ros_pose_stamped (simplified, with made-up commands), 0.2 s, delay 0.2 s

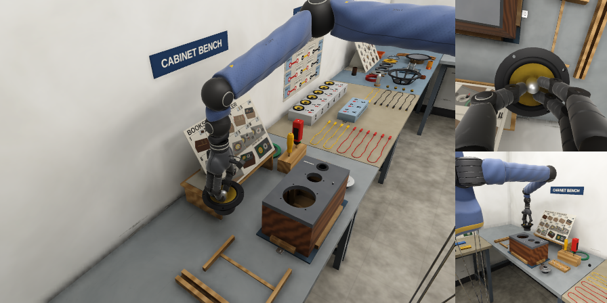R 816 -11 230, 2 0 -100, 12 99 0, 14, tips 0 -19 175, 15 21 178, -15 14 177. Base. Camera 437 629 890, 40 -73 -56, -90 -44 -6
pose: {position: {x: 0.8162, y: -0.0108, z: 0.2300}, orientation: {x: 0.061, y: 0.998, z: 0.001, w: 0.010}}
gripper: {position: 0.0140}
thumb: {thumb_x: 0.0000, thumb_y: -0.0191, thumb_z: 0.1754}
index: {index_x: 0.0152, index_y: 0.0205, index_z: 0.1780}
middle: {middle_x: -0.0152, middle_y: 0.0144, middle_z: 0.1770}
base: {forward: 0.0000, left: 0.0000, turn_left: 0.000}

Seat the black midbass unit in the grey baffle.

pose: {position: {x: 0.7283, y: -0.0560, z: 0.2682}, orientation: {x: 0.037, y: 0.999, z: 0.003, w: 0.003}}
gripper: {position: 0.0004}
thumb: {thumb_x: 0.0000, thumb_y: 0.0087, thumb_z: 0.1617}
index: {index_x: 0.0152, index_y: -0.0055, index_z: 0.1669}
middle: {middle_x: -0.0152, middle_y: -0.0061, middle_z: 0.1672}
